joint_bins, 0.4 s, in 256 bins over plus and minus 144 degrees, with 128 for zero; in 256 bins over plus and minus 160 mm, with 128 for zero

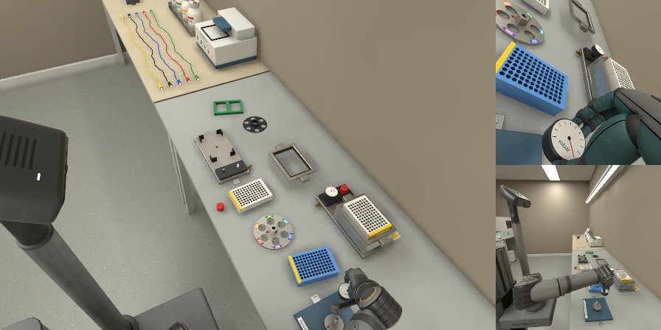R joints -105 -63 -88 95 -40 60 -41, 508 -41 941, 0 0 -100, 58 82 0, 36, tips 13 13 104, 18 64 106, 3 60 105. Torso joints 475. Base. Camera 109 -230 1820, 30 59 -75, 90 -44 1

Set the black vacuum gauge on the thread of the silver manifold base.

128 128 128 128 128 128 128 68 128 129 128 128 127 127 128 128 128 128 128 144 128
